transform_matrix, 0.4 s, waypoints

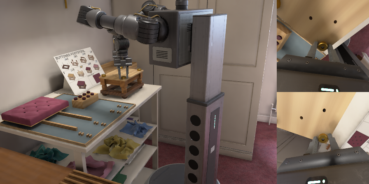R 613 -80 148, 0 0 -100, 63 77 0, 36. L 407 97 149, 0 0 -100, -67 -74 0, 36. Base. Camera -684 1167 575, 63 -70 -33, -75 -66 -3
right matrix: -0.774 0.633 0.001 0.613 0.633 0.774 -0.001 -0.080 -0.002 0.000 -1.000 0.148; gripper: 0.036
left matrix: 0.741 -0.672 0.000 0.407 -0.672 -0.741 -0.001 0.097 0.001 0.001 -1.000 0.149; gripper: 0.036
base: 0.000 0.000 0.000

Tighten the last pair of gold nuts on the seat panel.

right matrix: -0.776 0.631 0.001 0.614 0.631 0.776 -0.001 -0.081 -0.002 0.000 -1.000 0.148; gripper: 0.023
left matrix: 0.744 -0.669 0.000 0.407 -0.669 -0.744 -0.001 0.097 0.001 0.001 -1.000 0.149; gripper: 0.024
